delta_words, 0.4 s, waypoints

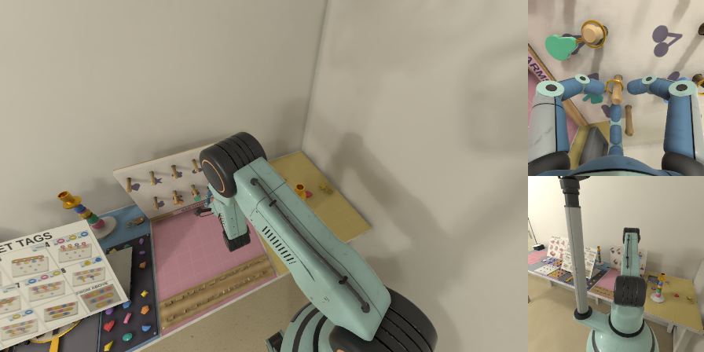R -206 623 520, -46 4 89, 65 -67 37, 34, tips 0 -25 132, 22 12 133, -22 12 133. Base. Head -25 47. Camera 1562, 0 73 68, 100 0 0

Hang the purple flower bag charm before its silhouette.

R right 20 up 1 near 32 tipnear 5 tipleft 2t500501500i500500500m500500500 B500500500
